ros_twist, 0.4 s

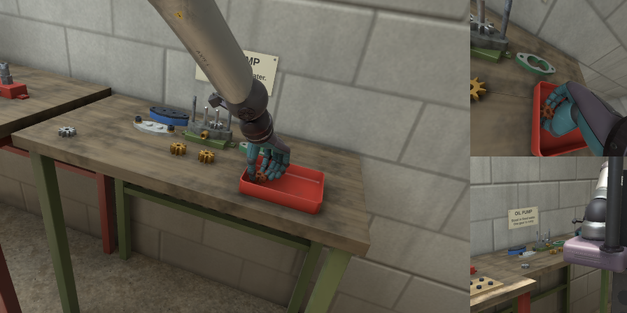R 406 -518 21, 0 0 -100, 83 -56 0, 25, tips 15 27 124, 20 67 125, 4 67 125, -12 62 122, -28 63 109. Base. Camera -213 -498 389, 88 6 -47, 14 -98 14

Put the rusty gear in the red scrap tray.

twist: {linear: {x: 0.000, y: 0.001, z: 0.003}, angular: {x: 0.00, y: 0.00, z: 0.00}}
gripper: {position: 0.032}
thumb: {thumb_x: -0.002, thumb_y: -0.056, thumb_z: 0.015}
index: {index_x: -0.001, index_y: 0.037, index_z: 0.007}
middle: {middle_x: -0.001, middle_y: 0.030, middle_z: 0.008}
ring: {ring_x: 0.000, ring_y: 0.013, ring_z: 0.000}
little: {little_x: 0.000, little_y: 0.013, little_z: 0.000}
cmd_vel: {linear: {x: 0.000, y: 0.000}, angular: {z: 0.000}}
